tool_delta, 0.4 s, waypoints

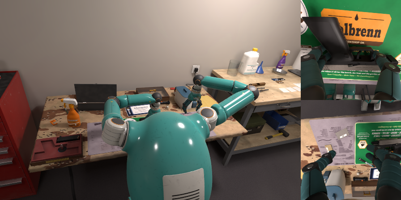R 356 752 1073, 1 100 0, -96 0 -28, 76, tips 0 -47 146, 12 46 147, -12 46 147. L 101 907 1076, -1 100 2, 96 0 28, 107, tips 0 63 147, 12 -65 147, -12 -57 147. Base. Camera 943, 5 54 84, 100 -9 0

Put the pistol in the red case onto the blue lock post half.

R500499501499501501501t500500500i500499501m500500500 L504490430500500499486t500471501i500525502m500523500 B500500500
